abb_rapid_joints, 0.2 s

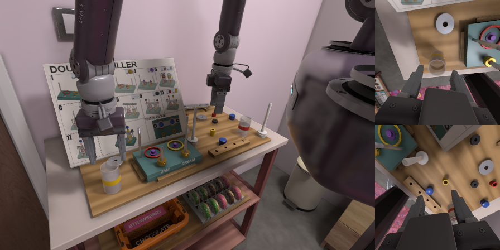R joints 12 47 17 112 3 3 -52, 381 -258 157, 0 0 -100, 60 -80 0, 58. L joints -7 52 35 65 0 27 -36, 498 135 123, 0 0 -100, -68 -73 0, 59. Torso joints 882. Base. Camera 148 371 438, 42 -76 -49, -85 -52 7
T_ROB_R: MoveAbsJ [12.3,47.3,17.2,112.1,3.3,3.2,-52.2], vmax, fine, tool0;
T_ROB_R: g_MoveTo 58.4;
T_ROB_L: MoveAbsJ [-7.0,52.4,35.3,65.4,-0.2,27.0,-35.6], vmax, fine, tool0;
T_ROB_L: g_MoveTo 58.9;
Set_torso [881.6];
Set_base [0.0,0.0,0.0];

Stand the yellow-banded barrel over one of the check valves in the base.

T_ROB_R: MoveAbsJ [21.0,47.2,20.6,114.2,-1.2,-2.6,-49.5], vmax, fine, tool0;
T_ROB_L: MoveAbsJ [-7.1,52.4,35.3,65.4,-0.3,27.0,-35.6], vmax, fine, tool0;
Set_base [-0.1,0.1,0.0];
